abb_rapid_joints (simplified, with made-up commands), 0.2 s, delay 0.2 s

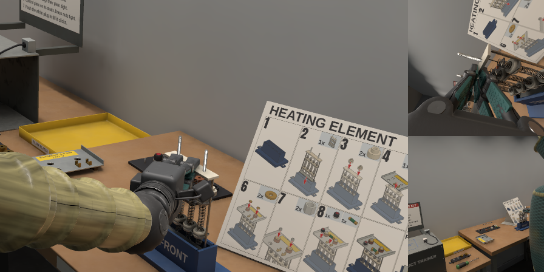R joints 139 75 16 120 72 -28 104, 708 -323 199, 70 71 -1, -2 0 -100, 5. Torso joints 594. Camera 169 -1254 646, 49 80 -34, 86 -50 9
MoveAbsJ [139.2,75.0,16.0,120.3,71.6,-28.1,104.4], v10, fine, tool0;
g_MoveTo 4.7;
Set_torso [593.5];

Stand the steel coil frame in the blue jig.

MoveAbsJ [134.4,73.9,17.5,119.3,73.3,-30.4,101.1], v100, fine, tool0;
g_MoveTo 0.0;
